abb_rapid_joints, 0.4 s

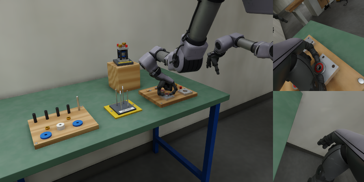R joints 20 0 75 163 55 -172, 612 -204 945, 4 -22 -97, 99 -12 7, 96, tips 15 -12 123, 26 105 124, 5 106 125, -16 106 122, -40 102 103. L joints 21 1 66 38 -90 -91, 473 177 879, -4 0 -100, 1 100 0, 16, tips 15 -24 108, 23 -66 109, 5 -45 65, -12 -42 58, -28 -40 52. Torso joints 644. Base. Camera -494 620 1365, 88 -25 -40, -28 -96 -3
T_ROB_R: MoveAbsJ [20.0,0.0,75.0,162.8,55.5,-172.3], vmax, fine, tool0;
T_ROB_R: g_MoveTo 96.0;
T_ROB_R: Set_thumb [15.0,-12.0,123.1];
T_ROB_R: Set_index [25.9,105.4,124.4];
T_ROB_R: Set_middle [5.0,106.3,125.3];
T_ROB_R: Set_ring [-16.1,106.2,121.7];
T_ROB_R: Set_little [-39.7,102.0,103.2];
T_ROB_L: MoveAbsJ [21.1,0.8,66.1,37.6,-90.2,-90.8], vmax, fine, tool0;
T_ROB_L: g_MoveTo 16.3;
T_ROB_L: Set_thumb [14.9,-24.2,108.2];
T_ROB_L: Set_index [22.7,-66.4,109.4];
T_ROB_L: Set_middle [5.0,-44.5,64.8];
T_ROB_L: Set_ring [-11.7,-42.3,57.7];
T_ROB_L: Set_little [-27.6,-39.5,52.1];
Set_torso [644.1];
Set_base [0.0,0.0,0.0];

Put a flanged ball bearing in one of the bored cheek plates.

T_ROB_L: g_MoveTo 20.9;
T_ROB_L: Set_thumb [14.9,-21.6,108.2];
T_ROB_L: Set_index [22.8,-71.0,109.3];
T_ROB_L: Set_middle [5.0,-44.5,64.4];
T_ROB_L: Set_ring [-11.6,-42.5,57.5];
T_ROB_L: Set_little [-27.6,-39.5,52.0];
Set_base [-0.2,0.1,0.0];
